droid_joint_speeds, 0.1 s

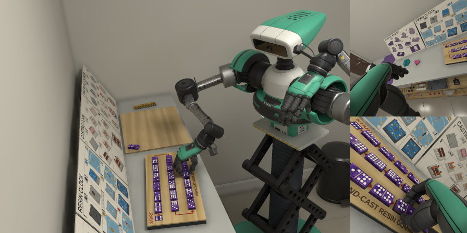R joints 81 28 -92 106 36 -102 101, 491 -81 42, 3 -14 -99, 89 -45 9, 21, tips 15 29 124, 23 65 125, 6 65 125, -11 43 56, -22 42 51. L joints 115 83 -53 119 97 -107 37, 340 332 419, 3 -1 -100, -100 -1 -3, 96, tips 15 12 123, 21 -106 124, 4 -106 125, -13 -107 122, -28 -104 102. Torso joints 288. Base. Camera 1195 1042 992, -46 -76 -46, -84 54 -7

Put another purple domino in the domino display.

[-0.02, 0.00, 0.00, 0.00, -0.03, 0.03, 0.03, 0.94, 0.000, 0.000, 0.000, 0.000, 0.000, 0.000, 0.000, 0.000, 0.000, 0.000, 0.000, 0.000, 0.000, 0.000, 0.000, 0.00, 0.00, 0.00, 0.00, 0.00, 0.00, 0.00, 0.00, 0.000, 0.000, 0.000, 0.000, 0.000, 0.000, 0.000, 0.000, 0.000, 0.000, 0.000, 0.000, 0.000, 0.000, 0.000, 0.000, 0.000, 0.000, 0.00]
